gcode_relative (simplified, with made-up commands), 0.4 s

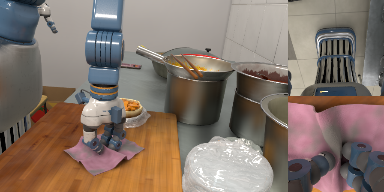R -267 -495 50, 0 0 -100, 81 -59 0, 6, tips 0 -12 116, 15 16 119, -15 16 119. L 447 -21 211, 0 0 -100, 0 -100 0, 115, tips 0 72 116, 15 -71 117, -15 -71 117. Camera -788 -607 360, 94 5 -34, 8 -99 8

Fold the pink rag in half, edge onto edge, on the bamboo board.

T1 G91 G1 X0.0 Y0.0 Z0.0 A0.0 B0.0 C0.0 S0.4
T1 M100 (index) 0.0 -4.4 -1.1
T1 M100 (middle) 0.0 -4.4 -1.1
